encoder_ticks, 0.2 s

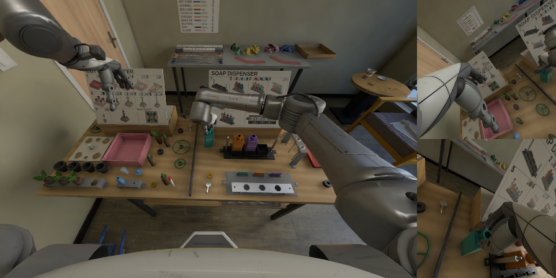R joints 74 24 -74 82 -140 89 -83, 661 4 128, 0 0 -100, 91 -41 0, 17, tips 16 32 133, 26 63 135, 6 67 135, -11 44 66. L joints 61 80 -30 118 -103 89 -130, 538 286 425, 0 0 -100, -100 0 0, 104, tips 9 10 133, 25 -112 135, 6 -113 135, -11 -113 131. Torso joints 793. Base. Head 0 50. Camera 133 2 687, 64 0 -77, 0 -100 0
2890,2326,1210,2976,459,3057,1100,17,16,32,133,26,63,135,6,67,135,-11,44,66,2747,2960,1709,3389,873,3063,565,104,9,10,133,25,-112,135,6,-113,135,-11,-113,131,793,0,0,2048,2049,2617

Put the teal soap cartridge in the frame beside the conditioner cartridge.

2908,2341,1219,2999,479,3077,1099,2,18,61,123,23,48,129,6,52,129,-11,45,63,2747,2960,1709,3389,873,3063,565,104,9,10,133,25,-112,135,6,-113,135,-11,-113,131,793,0,0,2048,2050,2617
